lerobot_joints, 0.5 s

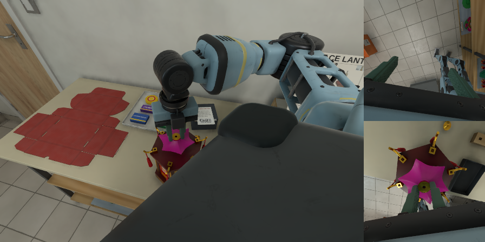R joints 104 63 -86 131 90 -92 99, 356 -264 1007, -2 0 -100, -52 -85 0, 25. L joints 130 90 -82 132 -69 112 -134, 279 403 1147, 0 0 -100, 0 -100 0, 110. Torso joints 474. Base. Head -45 46. Camera 124 -57 1395, 49 -49 -72, -71 -71 0
{"right_j1.pos": 103.6, "right_j2.pos": 63.5, "right_j3.pos": -85.5, "right_j4.pos": 130.8, "right_j5.pos": 90.4, "right_j6.pos": -92.0, "right_j7.pos": 98.9, "right_grip.pos": 22, "left_j1.pos": 130.1, "left_j2.pos": 89.9, "left_j3.pos": -82.5, "left_j4.pos": 131.8, "left_j5.pos": -69.1, "left_j6.pos": 112.0, "left_j7.pos": -133.9, "left_grip.pos": 100, "t1.pos": 474.2, "forward.pos": 0.0, "left.pos": 0.0, "turn_left.pos": 0.0, "pan.pos": -45.0, "tilt.pos": 46.3}

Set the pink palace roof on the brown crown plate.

{"right_j1.pos": 102.0, "right_j2.pos": 63.5, "right_j3.pos": -86.3, "right_j4.pos": 130.8, "right_j5.pos": 88.4, "right_j6.pos": -90.8, "right_j7.pos": 98.8, "right_grip.pos": 0, "left_j1.pos": 130.1, "left_j2.pos": 89.9, "left_j3.pos": -82.5, "left_j4.pos": 131.8, "left_j5.pos": -69.1, "left_j6.pos": 112.0, "left_j7.pos": -133.9, "left_grip.pos": 100, "t1.pos": 474.2, "forward.pos": 0.0, "left.pos": -0.1, "turn_left.pos": 0.0, "pan.pos": -44.9, "tilt.pos": 46.3}
